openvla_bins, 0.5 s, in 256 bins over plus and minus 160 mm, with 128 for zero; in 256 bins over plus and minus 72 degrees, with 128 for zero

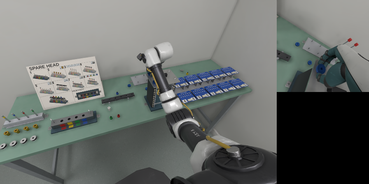R 73 -114 768, -1 70 71, -20 -70 69, 21, tips 14 29 124, 24 65 125, 7 65 125, -10 41 58, -21 40 53. Base. Head -28 45. Camera 713, 0 -70 -71

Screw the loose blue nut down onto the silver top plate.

128 128 128 128 193 195 15 129 127 128 128 128 128 128 128 128 128 129 127 128 128 127 128 128 128 128 128
